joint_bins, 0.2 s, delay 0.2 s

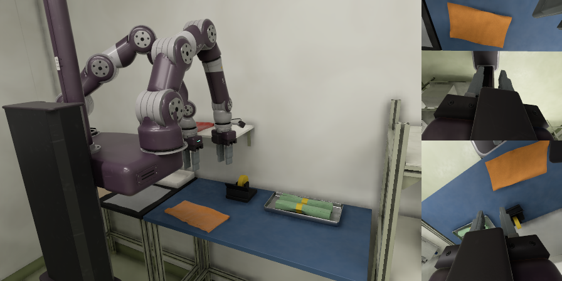R joints -1 29 27 103 0 20 -161, 420 -183 1099, 1 0 -100, 31 95 1, 35. L joints -48 43 4 112 0 20 38, 312 -94 1099, 0 0 -100, -17 -98 0, 36. Torso joints 945. Base. Camera -502 -695 1480, 82 51 -27, 51 -86 -6

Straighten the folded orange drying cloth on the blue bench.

128 130 125 130 128 127 128 96 128 127 130 127 128 127 128 97 116 128 128 128
